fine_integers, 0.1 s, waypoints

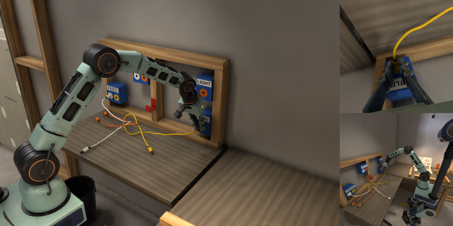R 710 -105 121, 45 5 -89, -11 99 0, 16. Camera -233 -777 776, 66 60 -45, 66 -75 -1
70963,-10493,12069,-1451,26707,315,1579

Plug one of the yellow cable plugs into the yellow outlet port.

70772,-10617,12003,-1460,26634,307,3500
